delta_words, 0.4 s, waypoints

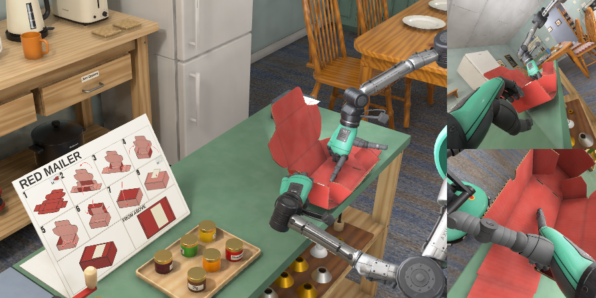R 409 985 1602, 26 92 30, -59 40 -70, 81, tips 122 1 32, 30 161 62, 6 34 82, -9 30 78, -19 32 72. L 228 912 1302, 20 78 60, -25 63 -74, 50, tips 15 -14 124, 21 -79 125, 4 -79 125, -12 -80 121, -27 -82 110. Base. Camera 1805, 1 50 86, 100 -1 0

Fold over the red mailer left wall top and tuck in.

R right 2 down 5 tipaway 2 tipright 2 close 2t500499500i499496514m500500500r500500500l501500500 L right 4 down 30 away 7 tipaway 7 ccw 3 tipright 3 open 1t500500500i500500500m500501500r499500500l500500500 B500500500
